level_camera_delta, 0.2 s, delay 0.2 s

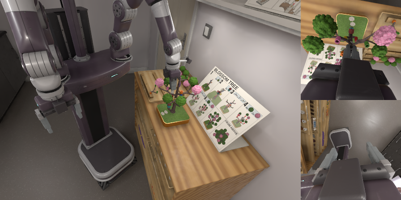R -281 433 373, 0 100 0, -71 0 -70, 94. L 152 474 678, 17 98 4, -20 -1 98, 8. Base. Camera 701, 4 65 76, 100 -6 0

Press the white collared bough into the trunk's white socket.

R499500501500500500500 L500497500500500500514 B500500500
